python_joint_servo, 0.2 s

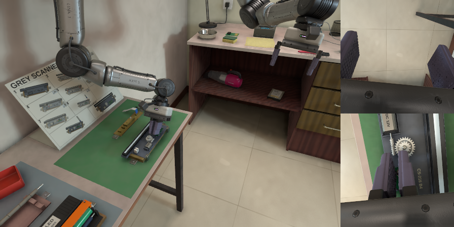R joints 4 20 -69 87 -16 -91 -50, 255 -155 53, 29 -49 -82, -86 -51 0, 8. L joints 27 25 -25 95 50 -97 145, 524 195 323, 6 -33 -94, -91 -40 8, 94. Torso joints 658. Base. Camera 847 -447 621, -68 42 -60, 55 83 -4
right.servo_j([0.070, 0.351, -1.200, 1.513, -0.287, -1.595, -0.879])
right.gripper.move(0.008)
left.servo_j([0.476, 0.430, -0.439, 1.665, 0.872, -1.691, 2.529])
left.gripper.move(0.094)
torso.move(0.658)
base.move(0.000, 0.000, 0.000)

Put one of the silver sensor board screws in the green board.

right.gripper.move(0.019)
